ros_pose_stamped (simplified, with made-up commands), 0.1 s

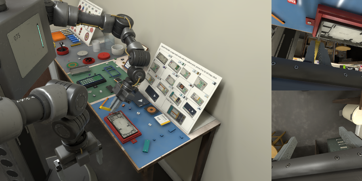R 399 -330 179, 0 0 -100, 73 68 0, 110. L 399 91 62, -51 -43 -74, 64 -77 0, 11. Base. Camera 613 -728 797, -10 80 -60, 99 12 0
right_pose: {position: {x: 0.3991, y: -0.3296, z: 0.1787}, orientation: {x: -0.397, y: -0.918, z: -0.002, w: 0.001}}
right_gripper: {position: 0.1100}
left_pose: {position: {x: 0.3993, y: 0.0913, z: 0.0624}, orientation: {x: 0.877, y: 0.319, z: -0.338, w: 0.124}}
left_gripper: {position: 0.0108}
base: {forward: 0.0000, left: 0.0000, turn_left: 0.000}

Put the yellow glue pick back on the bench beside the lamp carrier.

right_pose: {position: {x: 0.3999, y: -0.3292, z: 0.1787}, orientation: {x: -0.397, y: -0.918, z: -0.001, w: 0.001}}
left_pose: {position: {x: 0.4047, y: 0.0968, z: 0.0623}, orientation: {x: 0.877, y: 0.320, z: -0.336, w: 0.122}}
left_gripper: {position: 0.0000}
